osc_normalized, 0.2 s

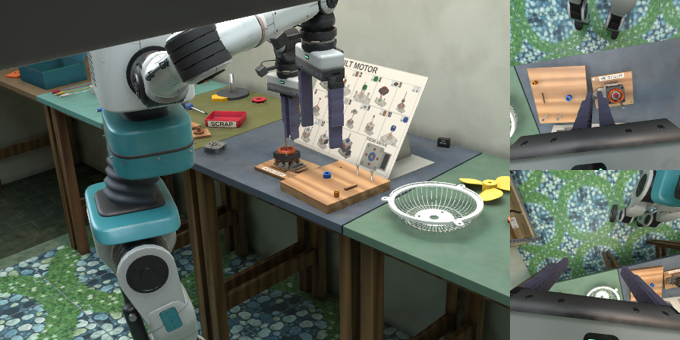R 331 -386 319, 0 0 -100, 0 100 0, 128. L 444 86 139, 1 -1 -100, -37 93 -1, 13. Base. Camera -156 -1532 771, 27 88 -39, 95 -31 -6

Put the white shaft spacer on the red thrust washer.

[0.000, 0.000, 0.000, 0.000, 0.000, 0.000, -1.00, 0.024, 0.216, 0.159, 0.003, 0.007, 0.001, 0.99, 0.000, 0.000, 0.000]
